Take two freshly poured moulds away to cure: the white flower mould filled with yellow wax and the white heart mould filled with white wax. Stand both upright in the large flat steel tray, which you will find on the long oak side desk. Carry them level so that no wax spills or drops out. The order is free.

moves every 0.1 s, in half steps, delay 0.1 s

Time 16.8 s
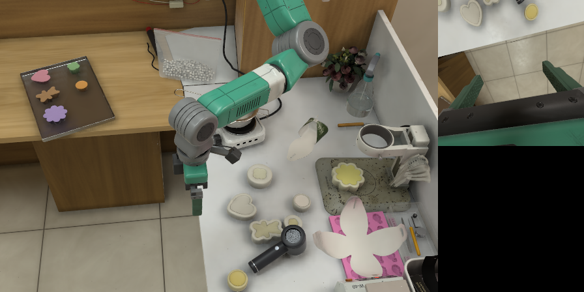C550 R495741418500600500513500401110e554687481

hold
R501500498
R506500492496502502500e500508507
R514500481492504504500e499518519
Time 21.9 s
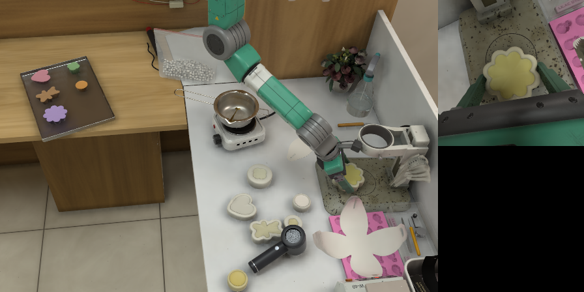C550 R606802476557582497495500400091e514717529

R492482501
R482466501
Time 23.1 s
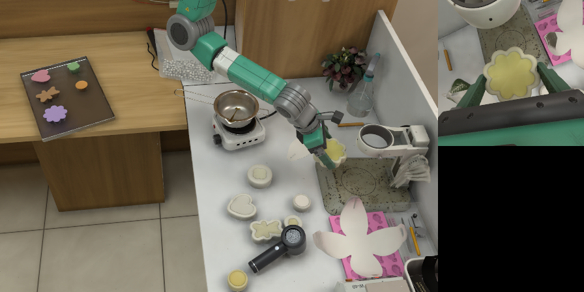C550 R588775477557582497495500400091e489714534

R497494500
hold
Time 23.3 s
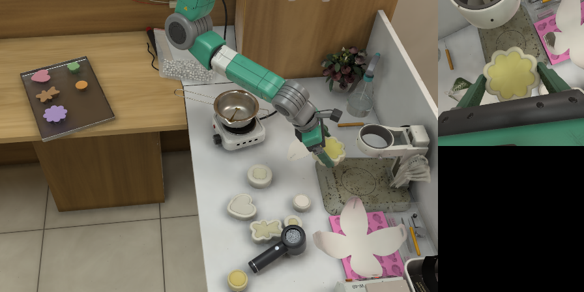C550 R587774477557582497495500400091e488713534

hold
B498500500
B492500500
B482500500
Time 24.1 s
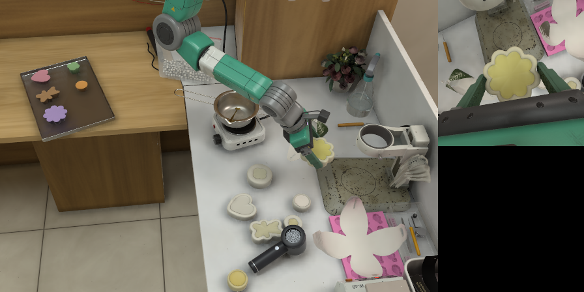C550 R575773476557582497495500400091e473713532

B440500501
B435500500
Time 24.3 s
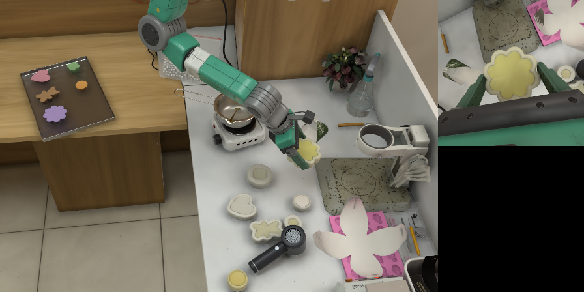C550 R567774475557582497495500400091e467713532

B431500500
B429501500
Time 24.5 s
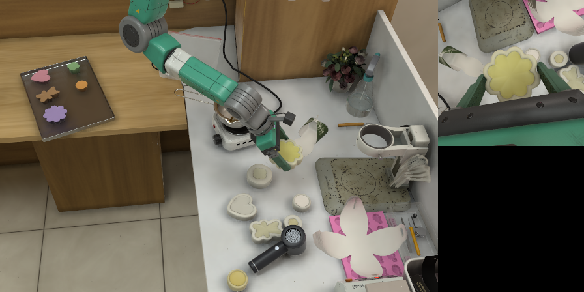C550 R550774473557582497495500400091e447713529

B426501501
B426500501
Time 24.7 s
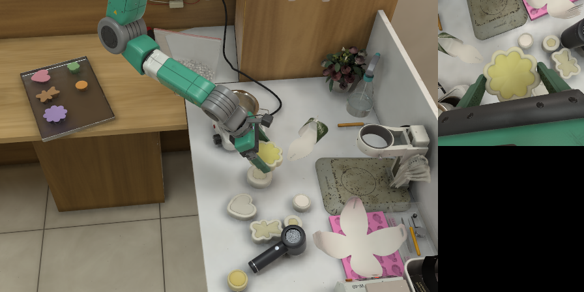C550 R539773471557582497495500400091e440713528

B428500501
B431500500
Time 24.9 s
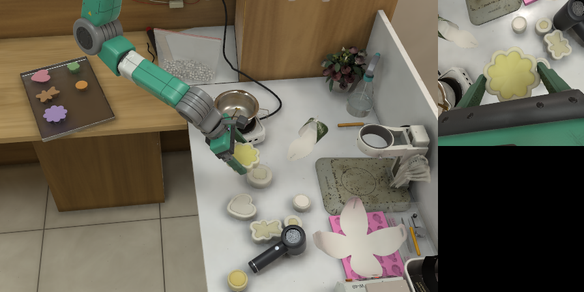C550 R524774469557582497495500400091e424713526

B435500500
B438500501
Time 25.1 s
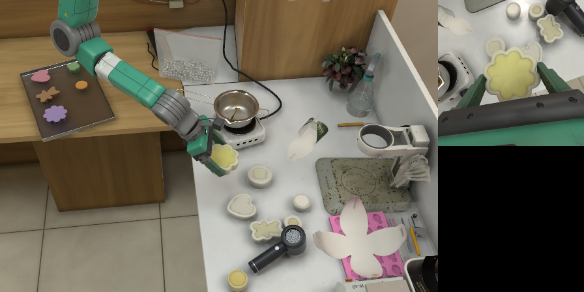C550 R509774468557582497495500400091e410713524

B444501501
B452501500
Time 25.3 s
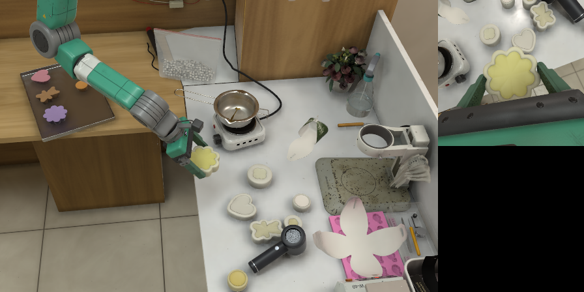C550 R494774466557582497495500400091e392713522

B461500500
B470500500
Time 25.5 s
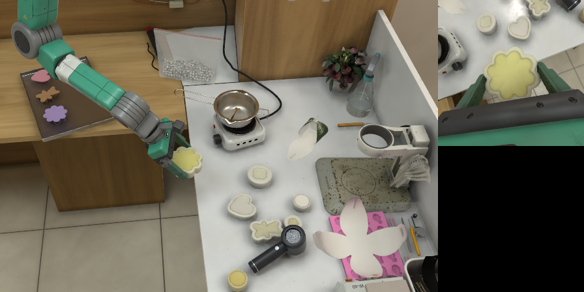C550 R486774465557582497495500400091e387713521

B478500500
B488500500
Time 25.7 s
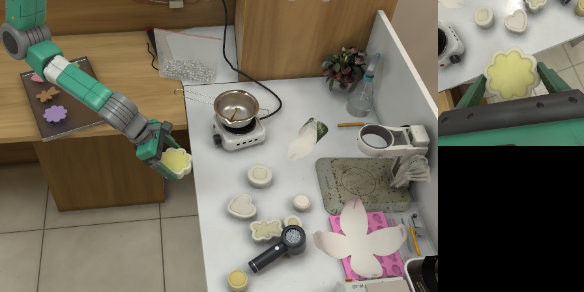C550 R478774464557582497495500400091e378713520

hold
hold
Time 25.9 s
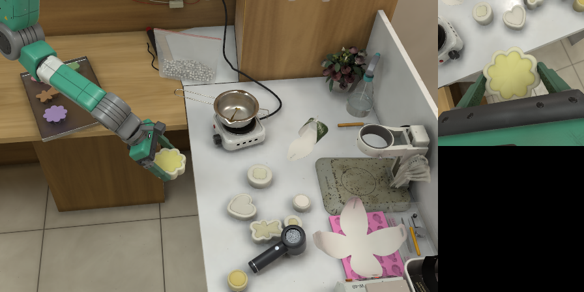C550 R476774463557582497495500400091e377713520

hold
hold
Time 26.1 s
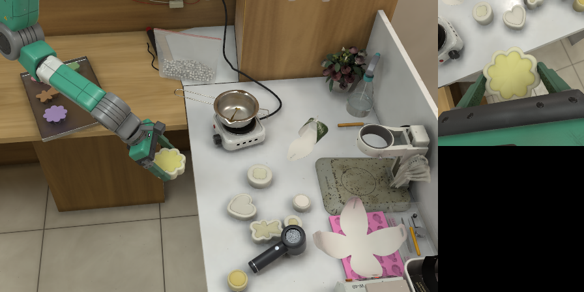C550 R477774464557582497495500400091e378713520

hold
R494500508500498500500
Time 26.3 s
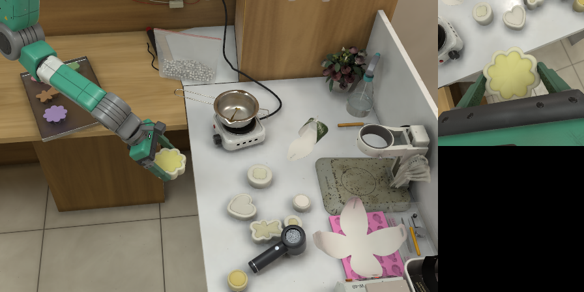C550 R477774464557582497495500400091e378713520

R485502517500494500500
R472504532500490500500
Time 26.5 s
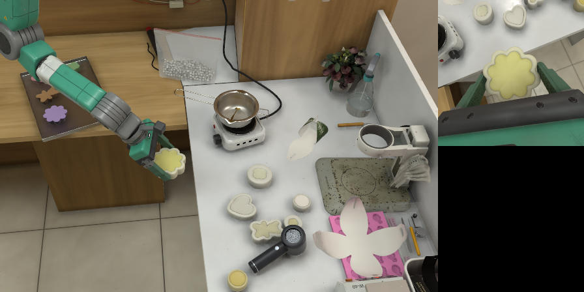C550 R476774464557582498496500400091e377713520

R462506542500484500500
R451508561500480500500
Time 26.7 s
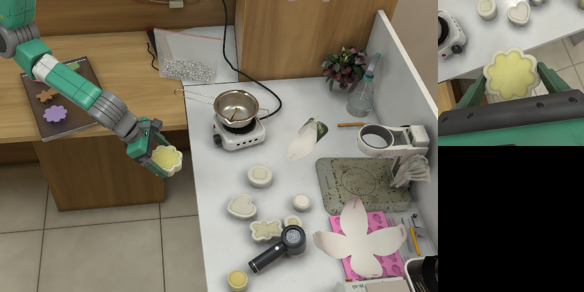C550 R472774469557582500501500400091e372712521

R440510572501476498500
R430512585501472498500
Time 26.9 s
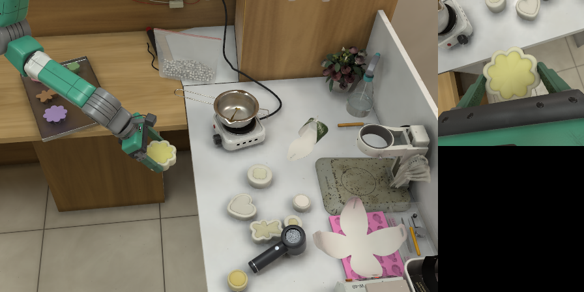C550 R467775475557582505509500400091e365709522

R422514590501468498500
R422516594500466500500
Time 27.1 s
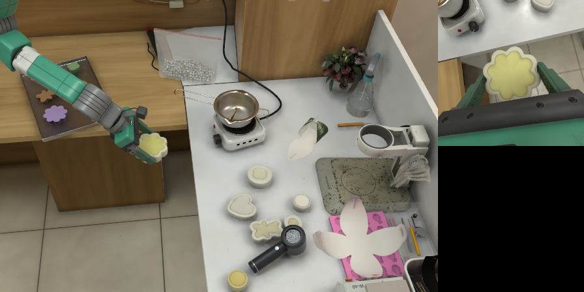C550 R462776482557582509516500401091e361707522

R420516593502468501500
R422516594502468501500
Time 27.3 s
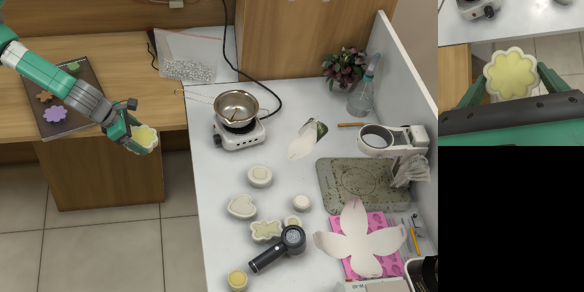C550 R452778493555582516529499404091e349700523

R419516594503468500500e437448501
R420516593501468498500
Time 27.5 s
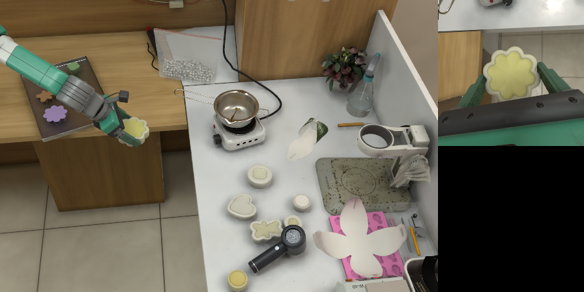C550 R447779500553582521537500407091e346697523

R420516593500468500500
R420518593500468500500
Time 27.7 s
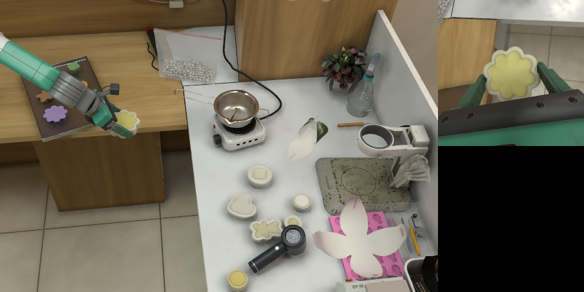C550 R439781508551582526546500411091e341692523

R419518592500468500500
R417520593502468501500e465458487
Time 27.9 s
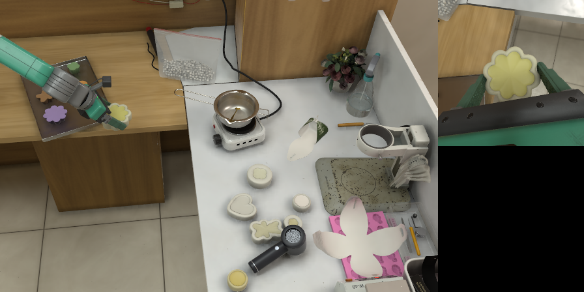C550 R431783517548582531556500417091e336687522

R419518592502468501500e471464489
R421520591502468501500e477468488
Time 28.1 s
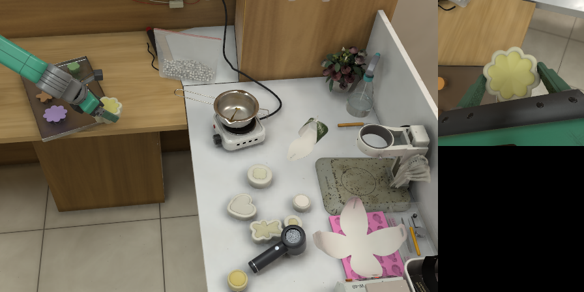C550 R422785528543582538566500425091e331682520

R419520592500468500500e479472485
R422518587500470500500e483476485
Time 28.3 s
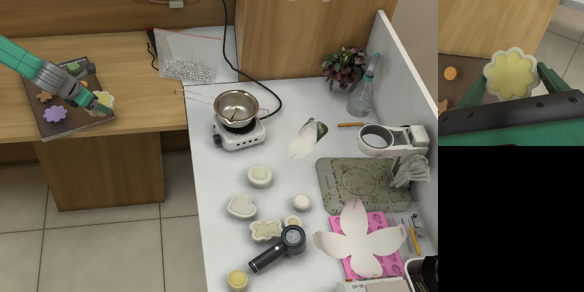C550 R416787535540582541572500430091e330680520

R428518579501472498500e488482489
R440514565503476500500e493488492
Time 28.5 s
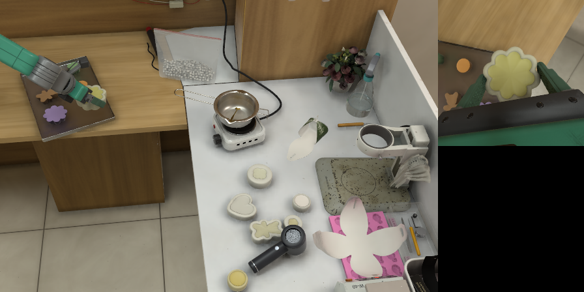C550 R407789545535582545580500440091e328677518

R451512554502480501500e496494495
R463508540500486500500
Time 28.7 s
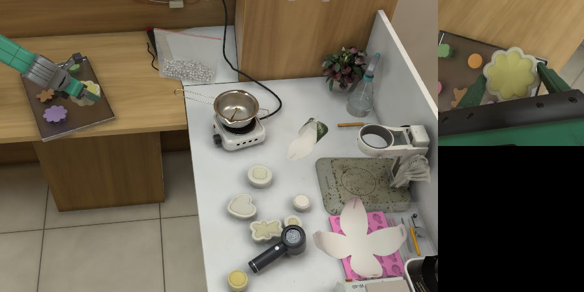C550 R403790549533582548583500444091e328676518

R476504527500490500500
R488502513
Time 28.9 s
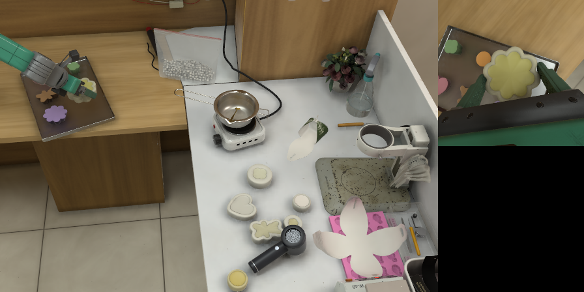C550 R399791553530582549585500448091e327676518

hold
hold
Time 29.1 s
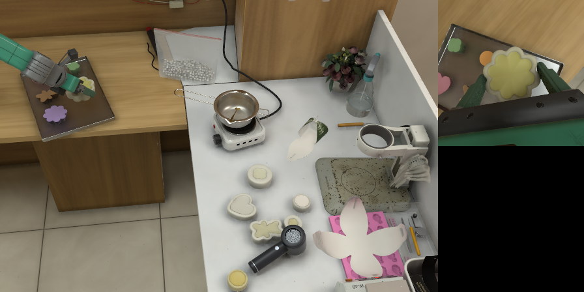C550 R398791554529582549586500449091e327676517

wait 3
R503498500
hold
hold
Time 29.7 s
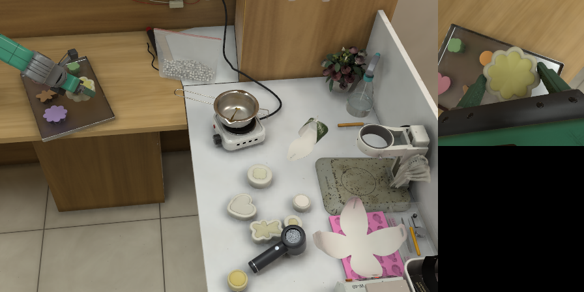C550 R399791554529582549586500449091e327676517

hold
R500508500
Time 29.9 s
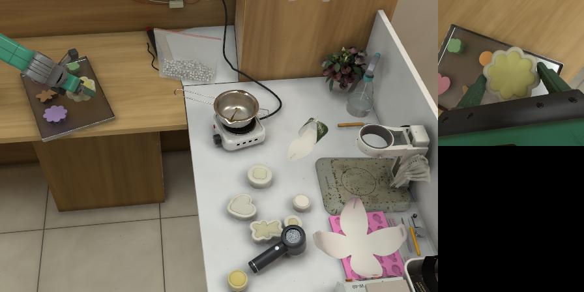C550 R399791554529582549586500449091e327676517

R500518500
R500532500
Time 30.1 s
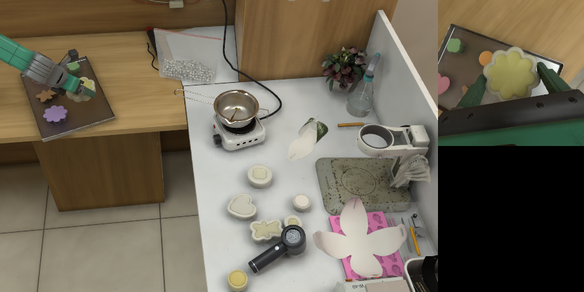C550 R399792554529582549586500449091e327676517

R500542500
R503550500
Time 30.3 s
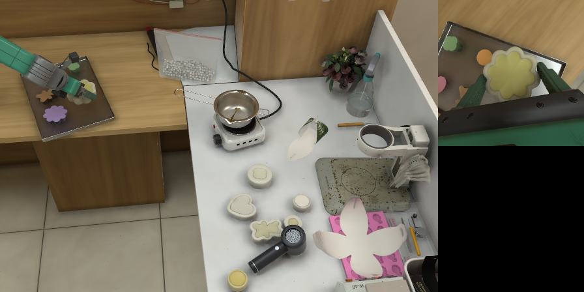C550 R399797554530582550586500449091e330680516

R504550501499500502500
R503544502
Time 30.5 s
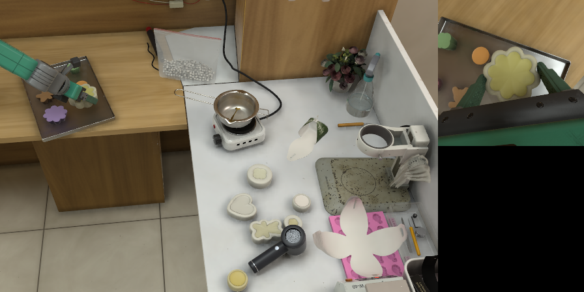C550 R399800554530582550586500449091e331681515

R503536502e519524504
R502526501
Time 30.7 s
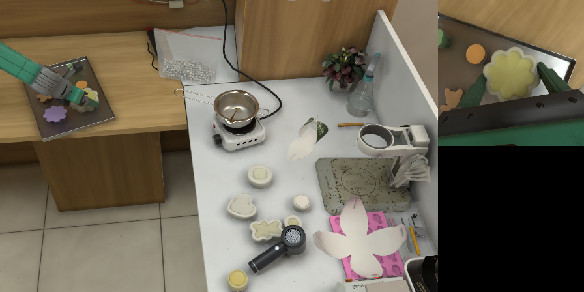C550 R400805554529582549586500449091e335686515

R503520500
hold
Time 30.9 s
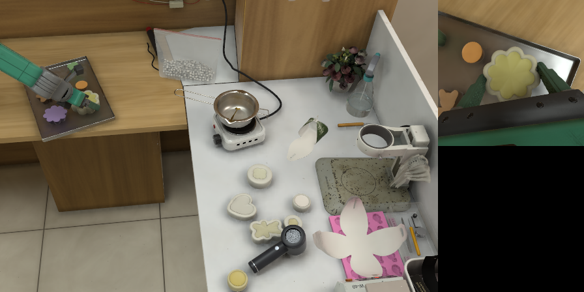C550 R400807554529582549586500449091e335687515

R500504500
hold
hold
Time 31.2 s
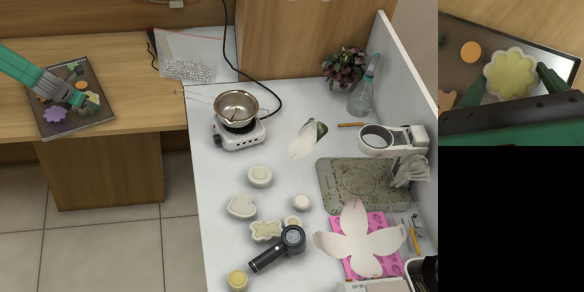C550 R400807554529582549586500449091e336687515

R500500500
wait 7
R500500500500500500514
R500502500
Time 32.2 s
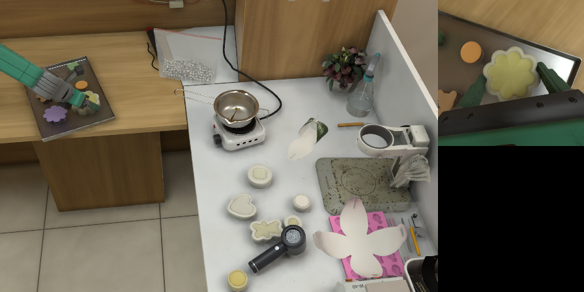C550 R400807554529582549586500449091e336687515

R500504500
hold
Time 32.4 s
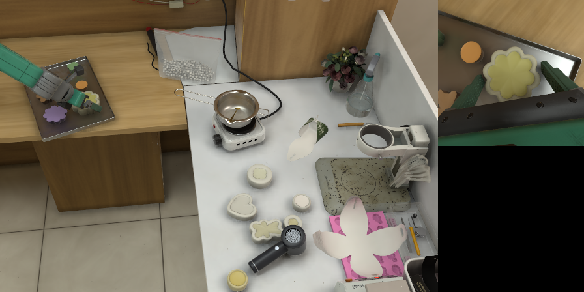C550 R400807554529582549586500449105e336687515

hold
hold
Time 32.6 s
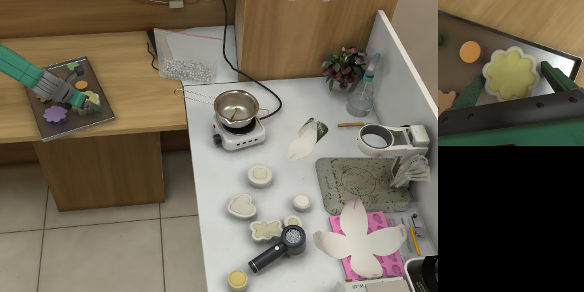C550 R400808554529582549586500449105e336688515

R500496497
R496486492
R492474484
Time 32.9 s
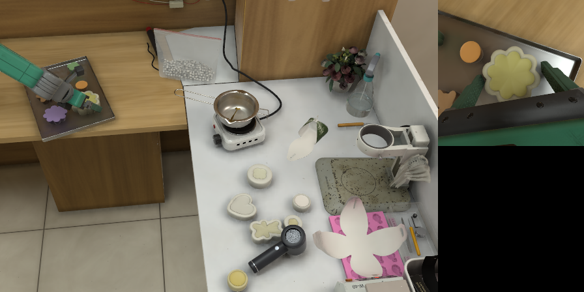C550 R400807554529582549586500449105e336687515

R487454471500502500500
R489440457500504500500
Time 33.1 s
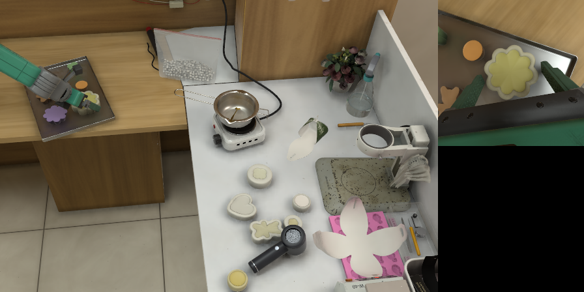C550 R399805553529582549586500449105e335686514

R508438444500510500500
R537448435499518502500e482474504
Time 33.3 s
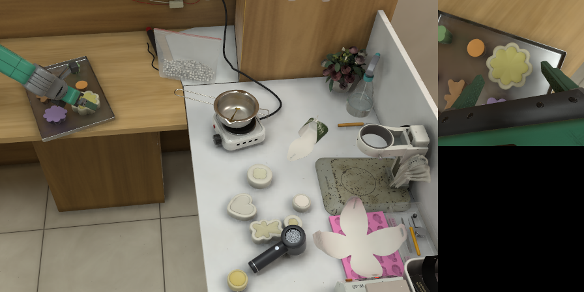C550 R398798548530582548585500448105e331681512

R572466431497524500500e498502523
R592478428497530500500e512522534
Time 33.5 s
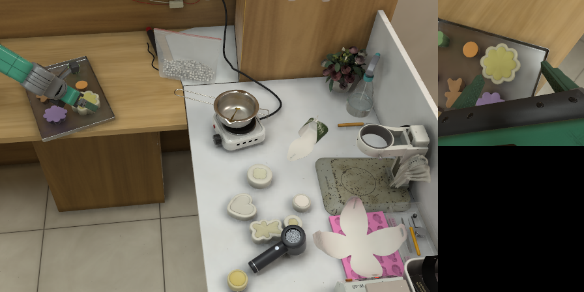C550 R402794542532583546582501442105e329678512

R606486426497534500500
R604486425498534503500
